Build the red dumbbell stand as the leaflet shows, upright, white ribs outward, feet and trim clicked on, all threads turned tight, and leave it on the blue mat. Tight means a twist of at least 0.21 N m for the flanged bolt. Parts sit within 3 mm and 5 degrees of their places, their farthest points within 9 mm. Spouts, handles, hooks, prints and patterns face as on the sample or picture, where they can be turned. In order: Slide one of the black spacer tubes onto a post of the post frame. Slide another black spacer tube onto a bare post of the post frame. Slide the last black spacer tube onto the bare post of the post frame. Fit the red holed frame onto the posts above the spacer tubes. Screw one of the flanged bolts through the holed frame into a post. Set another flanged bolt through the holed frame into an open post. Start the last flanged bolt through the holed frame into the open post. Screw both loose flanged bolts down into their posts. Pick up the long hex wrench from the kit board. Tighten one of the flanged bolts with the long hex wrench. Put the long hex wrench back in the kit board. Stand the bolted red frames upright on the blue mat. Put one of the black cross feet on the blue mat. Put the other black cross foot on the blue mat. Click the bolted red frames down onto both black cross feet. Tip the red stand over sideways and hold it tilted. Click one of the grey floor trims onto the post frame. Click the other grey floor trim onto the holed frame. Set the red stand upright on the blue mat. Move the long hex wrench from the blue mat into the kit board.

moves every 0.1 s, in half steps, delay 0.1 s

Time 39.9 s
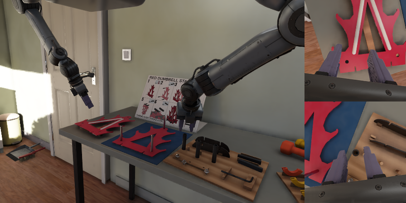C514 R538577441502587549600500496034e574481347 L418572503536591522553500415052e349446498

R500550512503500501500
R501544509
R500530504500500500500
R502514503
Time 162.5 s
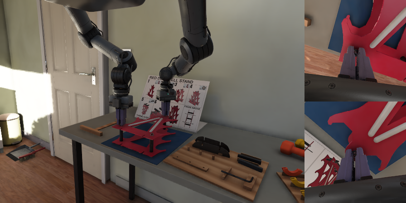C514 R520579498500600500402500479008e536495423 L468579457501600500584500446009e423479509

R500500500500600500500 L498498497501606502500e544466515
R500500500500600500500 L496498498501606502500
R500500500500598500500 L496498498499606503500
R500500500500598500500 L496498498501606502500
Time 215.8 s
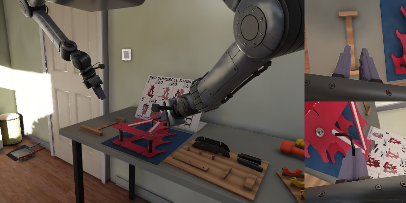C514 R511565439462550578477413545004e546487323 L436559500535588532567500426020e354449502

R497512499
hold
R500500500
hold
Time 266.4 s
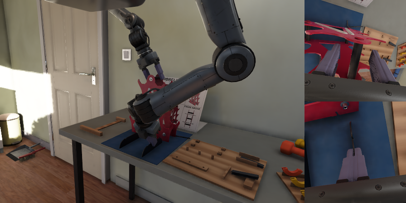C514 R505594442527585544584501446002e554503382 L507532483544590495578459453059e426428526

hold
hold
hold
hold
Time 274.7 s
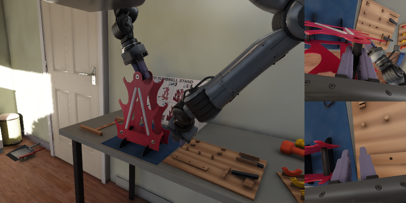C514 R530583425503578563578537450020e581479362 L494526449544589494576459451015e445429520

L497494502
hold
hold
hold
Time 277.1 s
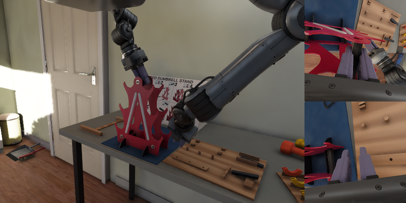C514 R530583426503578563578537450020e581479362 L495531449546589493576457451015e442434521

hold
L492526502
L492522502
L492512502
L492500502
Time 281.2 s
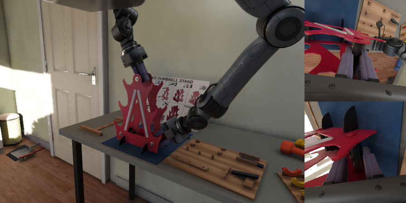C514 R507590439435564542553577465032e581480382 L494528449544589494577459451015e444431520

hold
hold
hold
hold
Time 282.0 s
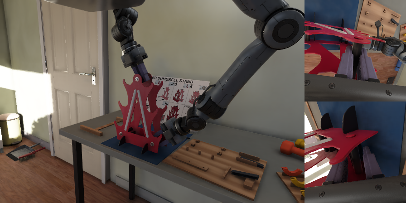C514 R507590439436564542554577465032e581480382 L494528449544589494577459451015e444431520

hold
hold
R500500500500500500468
hold
hold
hold
R501500502
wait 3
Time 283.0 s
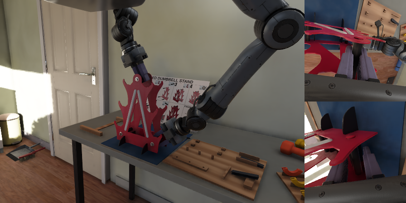C514 R507590439436564542554577465032e581480382 L494528449544589494577459451015e444431520

hold
hold
hold
hold
L497490502
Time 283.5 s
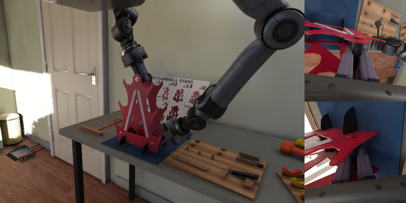C514 R507590439436564542554577465015e581480382 L494528449544589494577459451015e444431520

R501498502499500498500 L493490504499500498500
R499496503497500495500 L486490508497500495500
R497492502496500493500 L478490513493500492500
R495486503494500490500 L469488519491500489500e373534530
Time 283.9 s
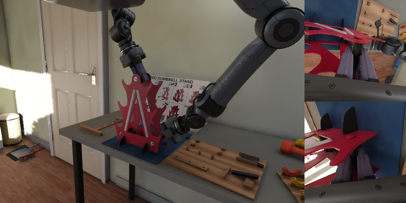C514 R507590439438568540557574463015e582479383 L492528451548587492575455451015e435434524

R496480505492500486500 L459488525489500486500e331542522
R494474506490500483500 L450488530487498482500e307534504
R491470508489500481500 L442490535484498482500
R487464510489500481500 L438488537483498480500
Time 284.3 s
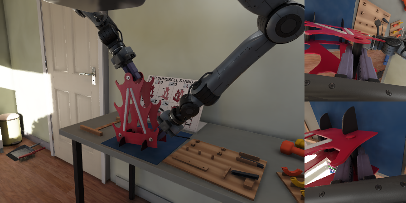C514 R505584440448579533566561457015e584475386 L482527457559579484567441456015e394442524

R487458510489500481500 L438488537484498477500e313502430
R486456511490500483500 L438490537485498479500e331500413
R482458513494500490500 L437494538487498482500e362490410
R480458517497498495500 L436500541491498485500e396480420
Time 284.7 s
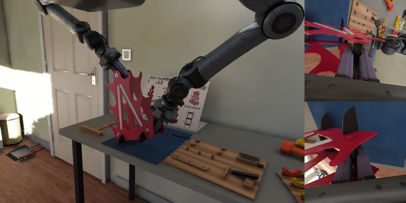C514 R501576442460588526574547452015e585472393 L469526466572565476556425464015e358442508

R480458517498500497500e498488532 L436504541493498488500e428478434
R476460519498500497500 L437508543492498491500e442474442
R475464520497500495500 L439514542492498491500
R474464518499500494500 L438518540495498491500
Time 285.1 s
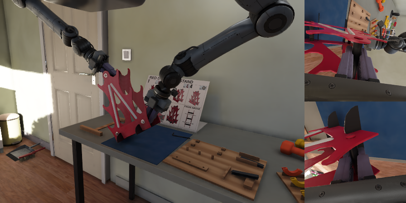C514 R496568446464591522576542451015e583470402 L455528474578555472547417469015e345437495

R472466519500500496500 L438522540493500492500
R470468520497500495500 L439526539493500492500
R468470521497500495500 L441532538494498494500
R467472522497500495500 L443536537494498494500
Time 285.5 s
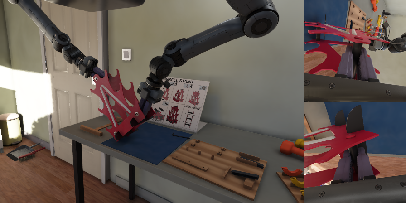C514 R489561450469593520578537450015e579470412 L442533482583546469540412474015e342436492

R465476523495500496500 L446540535493500492500
R465478523495500496500 L448544534493500492500
R463480524497500495500 L450548533494500494500
R463484524498500497500 L453548531494500494500
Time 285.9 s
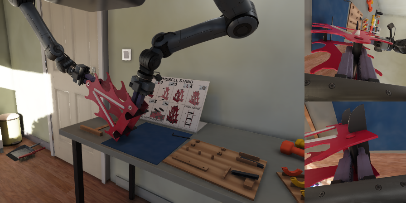C514 R482557455475595516580530448015e570470425 L431542490587537466531407479015e346440496

R467488522498500497500 L460548526494498494500e523544514
R472492519 L467542520495500496500e520544509
R477494516499500498500 L476536514497500499500e519540508
R483496510 L485526509499500498500e515530505
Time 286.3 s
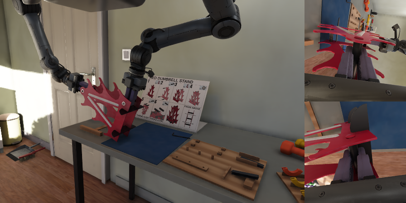C514 R475555459478596514581526448015e561470433 L423550495589529465525405483015e350449498

R490498506 L491518505e507520500
R495498503 L497510502
hold
hold
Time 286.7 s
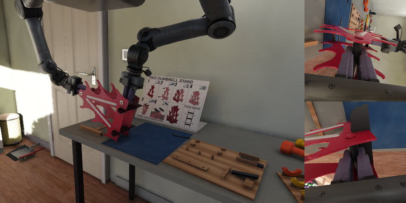C514 R474554460478597514581526448015e560470434 L422553496589529465524404484015e351452498

hold
R500504500500502500510
R500504500500500500508
L503502498
hold
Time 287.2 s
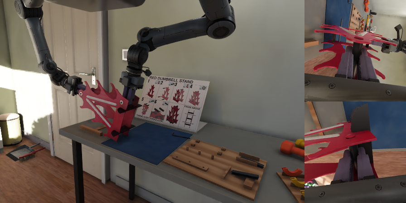C514 R473554460478597514581526448016e560470434 L422553496589529465525404484015e351452498

hold
hold
R503494498
R505484497
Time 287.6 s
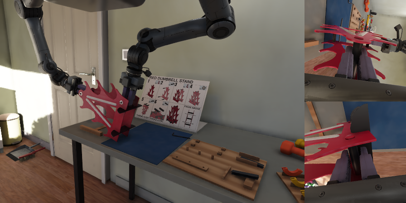C514 R474555460478596514581526448023e560470434 L422553496589529465525404484015e351452498

R509468495
R512448493
R520438490502502499500
R529442487502502496500e524460504
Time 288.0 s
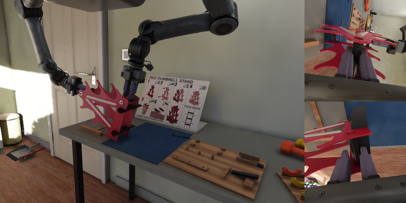C514 R476544459478596515581527448023e563465435 L422553496589529465525405484015e351452498

R542462481501502495500e529466494
R559490481505504492500e535482477
R574516476507506489500e545494462
R588530472508506486500
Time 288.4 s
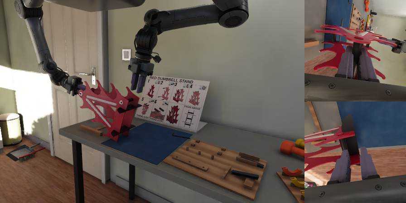C514 R489541454484597519581524446023e572460430 L421553496589529465525405484015e351452498

R595534471510506485500
R596536470511508484500
R596536470511508484500
R596536470509508483500
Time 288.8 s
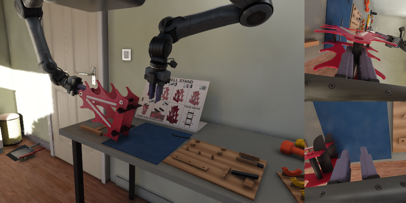C514 R510549448497596527580519443023e583461413 L421553496589529465525405483015e351452498

R596536470509508483500e546488414
R596536470511508484500e544480406
R597534472511508484500e538476405
R596534470510506485500e528480404
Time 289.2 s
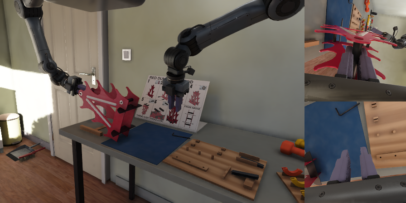C514 R531557441511594534578513439023e592457394 L421553496589530465525405483015e351452498

R596534473510506485500e519490395
R595534471512508486500e508500393
R597532472512508486500e498506403
R597532472511506484500e492512416
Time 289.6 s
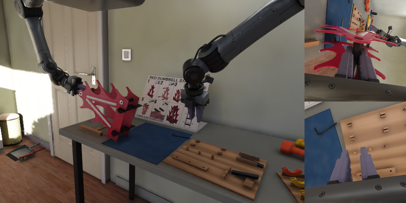C514 R553565435524589539576508435023e594457371 L421553496589530465525405483015e351452498

R596532473513506483500e486516431
R596532470513506483500e487514447
R596534473511508484500e489514469
R594538474511508484500e491516489
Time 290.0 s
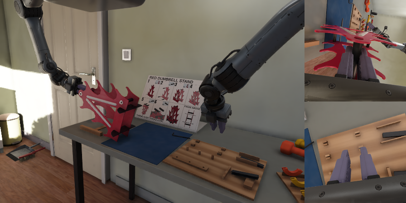C514 R574572428537582544573504432023e592459360 L421553496589530465525405483015e351452498

R589542474511506484500
R587546473511508484500e485532498
R581546475510508485500e482538497
R567544476509506488500
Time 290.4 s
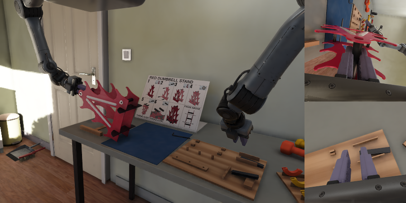C514 R593582422549573548569501428023e589465359 L421553496589530465525405483015e351452498

R552534485507504491500
R533522489503504493500
R519512493502502496500
hold
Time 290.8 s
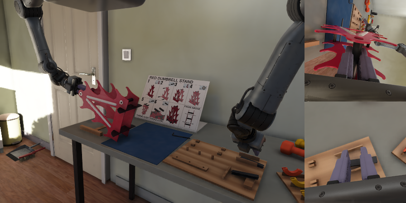C514 R602587419554568550568500426023e587470360 L421553496589530465525405483015e351452498

R502500499
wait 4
R501500497
hold
hold
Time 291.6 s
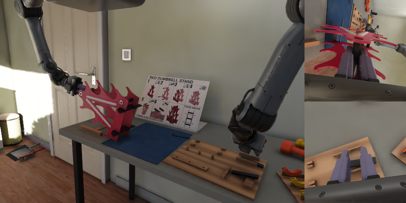C514 R602588419554568550568500426023e587470360 L421553496589530465525405483015e351452498

hold
R502500499500500500540
R502500499500500500540
R500500500500500500540
R500500500500500500540
R500500500500500500540
R502500499499500498540
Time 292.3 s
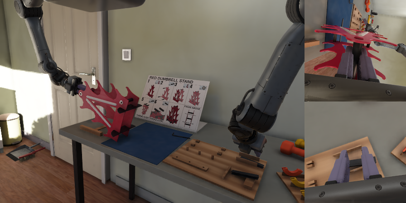C514 R602588419553568550568500426041e586470360 L421553496589530465526405483015e351452498

R502500499499500498540
R502498499500500500531
hold
hold
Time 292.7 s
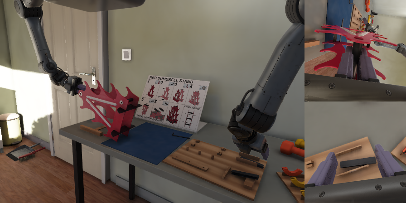C514 R602588419554568549568500426090e586470360 L421553496589530466526405483015e351452498

R500500500
hold
R500502500
R502508499
R501514497498500501500
